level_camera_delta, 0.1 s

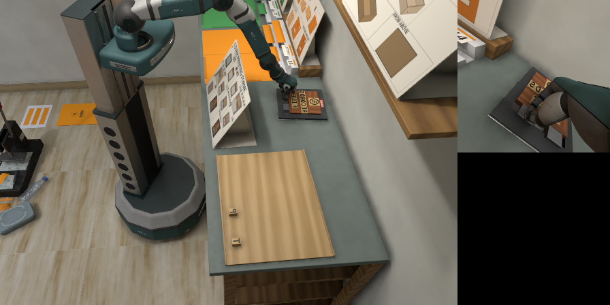R 280 1126 1298, -3 99 12, 100 4 -3, 0, tips 15 38 124, 16 55 126, 6 44 74. Base. Camera 1172, 0 77 63, 100 0 0

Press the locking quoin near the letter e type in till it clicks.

R499505500t500504500i500496500m500500500 B500500500
